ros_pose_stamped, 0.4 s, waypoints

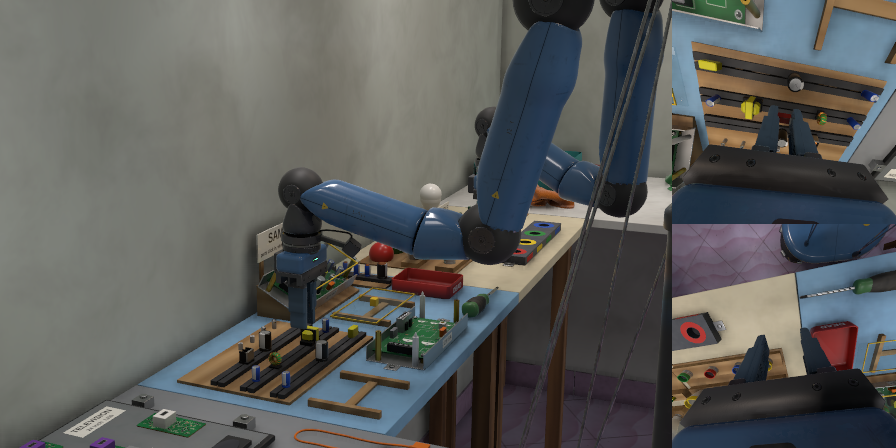R 371 -305 119, 0 0 -100, -9 100 0, 45. L 477 271 79, 0 0 -100, -7 100 0, 19. Base. Camera -392 1637 650, 49 -84 -24, -86 -50 -1
right_pose: {position: {x: 0.3707, y: -0.3050, z: 0.1188}, orientation: {x: 0.046, y: -0.999, z: -0.002, w: 0.000}}
right_gripper: {position: 0.0453}
left_pose: {position: {x: 0.4768, y: 0.2711, z: 0.0793}, orientation: {x: -0.037, y: 0.999, z: 0.000, w: 0.001}}
left_gripper: {position: 0.0188}
base: {forward: 0.0000, left: 0.0000, turn_left: 0.000}

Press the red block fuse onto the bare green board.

right_pose: {position: {x: 0.3704, y: -0.3051, z: 0.1190}, orientation: {x: 0.046, y: -0.999, z: -0.002, w: 0.000}}
left_pose: {position: {x: 0.3489, y: 0.1819, z: 0.0859}, orientation: {x: -0.042, y: 0.999, z: 0.000, w: 0.001}}
left_gripper: {position: 0.0000}
base: {forward: 0.0000, left: 0.0001, turn_left: 0.000}
